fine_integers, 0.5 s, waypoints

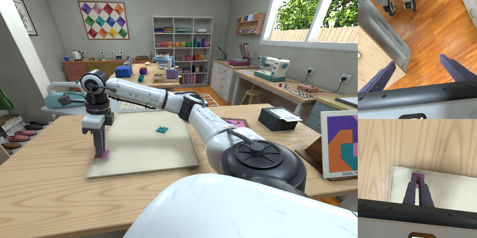R 525 -346 53, 18 10 -98, 50 -87 0, 9. L 492 182 362, 0 0 -100, 0 100 0, 128. Base. Head -68 30. Camera 104 -83 418, 32 -80 -50, -93 -37 0
52483,-34610,5251,-29684,-7902,-3114,879,49225,18240,36234,-27,31411,-16,12800,0,0,0,-11866,5233

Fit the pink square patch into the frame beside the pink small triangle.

38687,-45857,7188,-30079,-6691,-3158,663,49211,18200,36245,-26,31410,-11,12800,0,3,-3,-11860,5231
